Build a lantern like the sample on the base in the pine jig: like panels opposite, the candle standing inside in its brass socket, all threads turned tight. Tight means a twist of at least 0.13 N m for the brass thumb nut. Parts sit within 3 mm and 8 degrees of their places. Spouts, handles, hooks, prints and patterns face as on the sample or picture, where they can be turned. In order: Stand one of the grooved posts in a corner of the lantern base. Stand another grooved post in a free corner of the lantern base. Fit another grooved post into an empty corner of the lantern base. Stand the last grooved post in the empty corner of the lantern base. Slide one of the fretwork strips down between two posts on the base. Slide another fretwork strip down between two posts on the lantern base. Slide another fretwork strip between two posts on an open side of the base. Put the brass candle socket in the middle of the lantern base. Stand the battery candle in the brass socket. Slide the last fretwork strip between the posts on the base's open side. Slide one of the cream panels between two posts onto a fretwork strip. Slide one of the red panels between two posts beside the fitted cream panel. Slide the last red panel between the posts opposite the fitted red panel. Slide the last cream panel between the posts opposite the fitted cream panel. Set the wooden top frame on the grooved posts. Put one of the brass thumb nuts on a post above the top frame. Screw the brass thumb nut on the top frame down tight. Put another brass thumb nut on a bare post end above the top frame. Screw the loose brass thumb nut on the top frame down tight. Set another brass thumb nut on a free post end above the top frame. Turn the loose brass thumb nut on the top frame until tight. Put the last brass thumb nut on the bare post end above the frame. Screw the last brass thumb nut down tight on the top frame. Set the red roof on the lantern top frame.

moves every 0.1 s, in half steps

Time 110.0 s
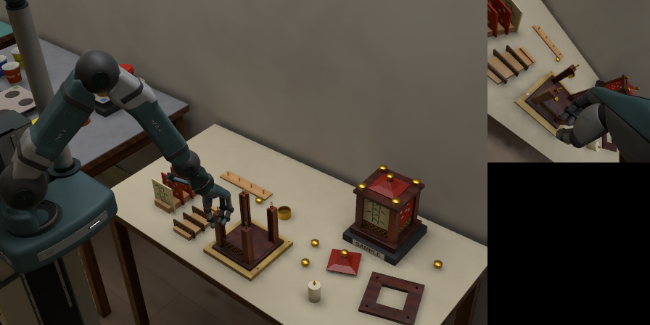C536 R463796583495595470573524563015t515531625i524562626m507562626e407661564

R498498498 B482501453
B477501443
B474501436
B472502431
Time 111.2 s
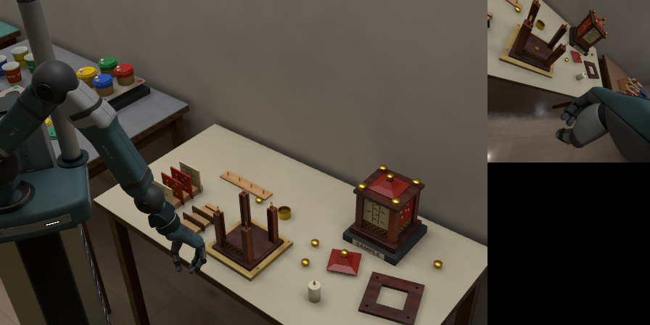C536 R443796539479595478596524513015t515531625i524562626m507562626e386661554

R500500500 B489501469
B494501482
hold
R500500502
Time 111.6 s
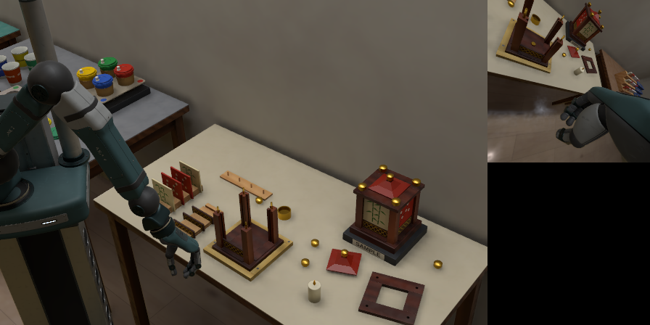C536 R440796537478595479597524509015t515531625i524562626m507562626e384661553

hold
R500500500
hold
hold
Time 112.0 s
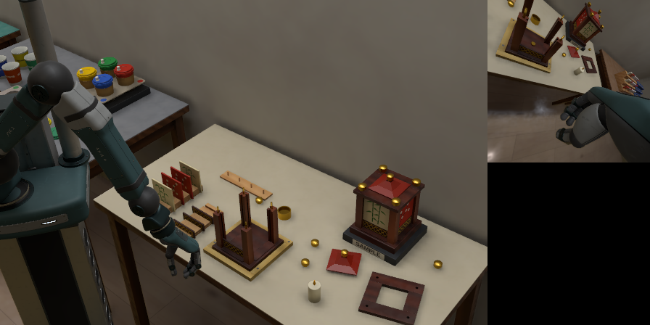C536 R440796537478595479597524509015t515531625i524562626m507562626e384661553

hold
B500500501
B500500508
B500500521
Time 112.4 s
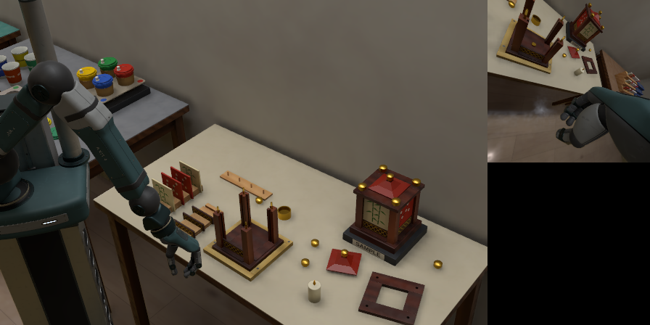C536 R441796538478595479597524510015t515531625i524562626m507562626e384661553

B500500537
R500500502 B500500552
R500500502 B500500563
R500500502 B500500570
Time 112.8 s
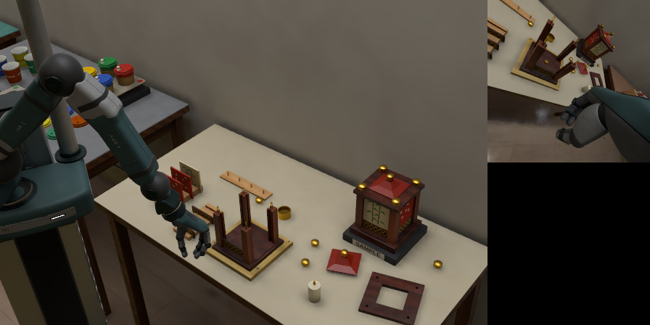C536 R446796554482595476594524523015t515531625i524562626m507562626e387661562

B500500572
B499500571
B499500565
B499500557
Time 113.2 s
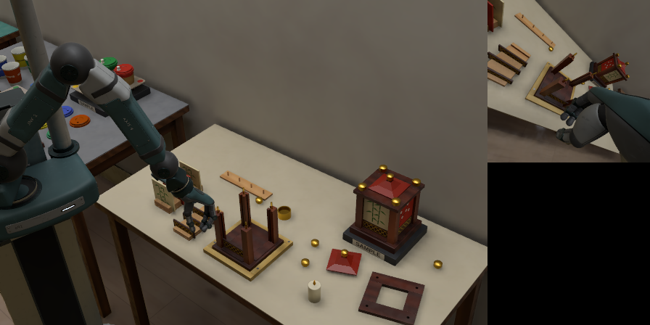C536 R449796582487595472587524544015t515531625i524562626m507562626e391661575

B500500544
B500500529
R500500498 B500500513
hold
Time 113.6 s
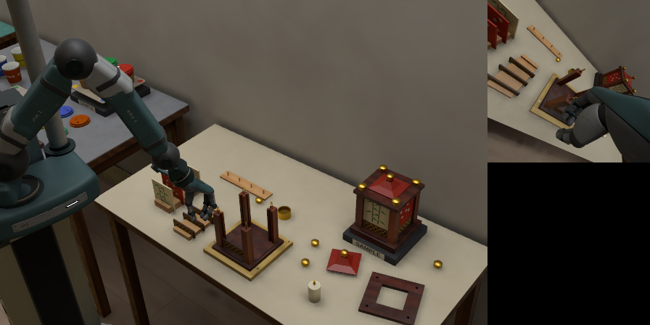C536 R449796591490595471583524550015t515531625i524562626m507562626e391661581

hold
hold
hold
R487510522501496496500t500499500i500501500m500502500
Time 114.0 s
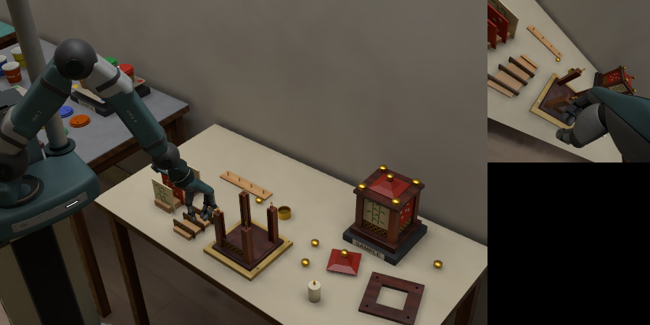C536 R449796591489595471583524550015t515531625i524562626m507562626e391661581

R475520547503490494500
R465532572503484490500
R463538588506480487500
R470542599506478487500
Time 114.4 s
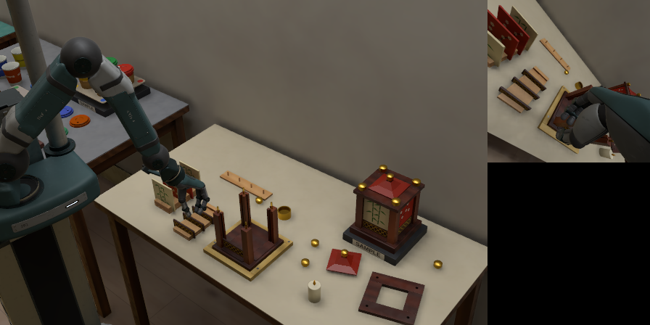C536 R443803607501596474578516560018t515530625i524563626m507564626e392664589

R481544602508480487500
R497546605510482487500
R508544600510484487500
R516538587508488489500
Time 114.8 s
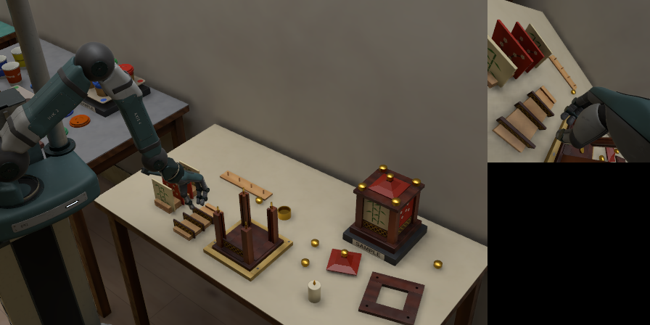C536 R444813628512597480571506571018t515530625i524563626m507564626e396673602

R518534573507490491500
R516546555505494493500
R513558538505496497500
R507552521
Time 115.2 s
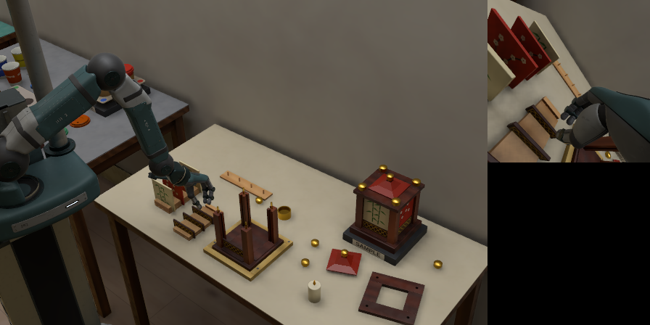C536 R447823638516597484568501574018t515530625i524563626m507564626e400685610

R501536508
R498518502
hold
R500502500
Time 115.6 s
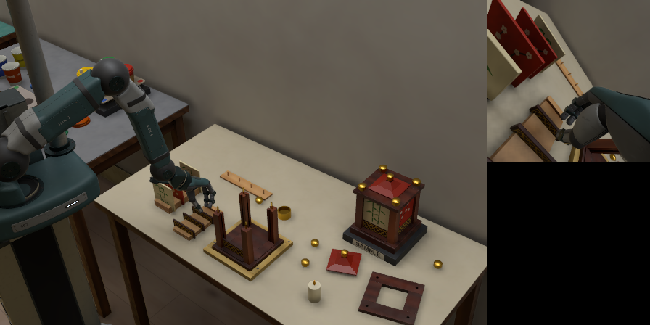C536 R447826638517597484568500574018t515530625i524563626m507564626e401689611

hold
hold
hold
R498510500
R498522500500500498500
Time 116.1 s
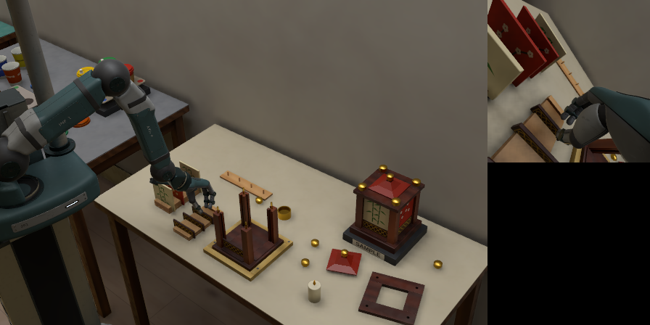C536 R447828638517597484568500574018t515530625i524563626m507564626e402690611

R500528500
R502528500
R500524500
R498516500
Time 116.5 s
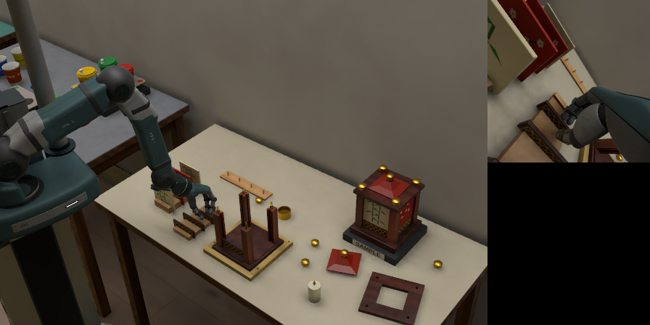C536 R447833638517597484568500574018t515530625i524563626m507564626e404695612

R500506500500500500500
hold
hold
Rt500506500i500494500m500494500
hold
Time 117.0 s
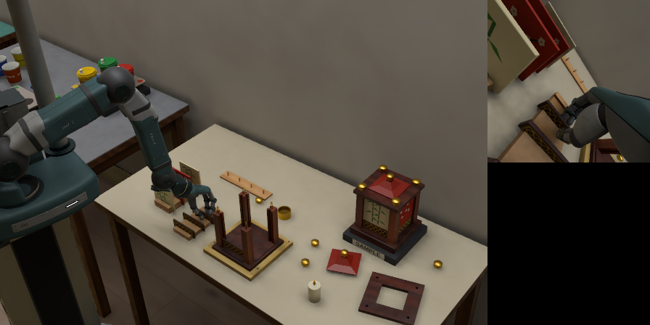C536 R447834638517597484568500574016t515531625i524562626m507562626e404696612

Rt500506500i500493500m500494500
Rt500506500i500493500m500494500
Rt500505500i500493500m500494500
Rt500501499i500497499m500496499
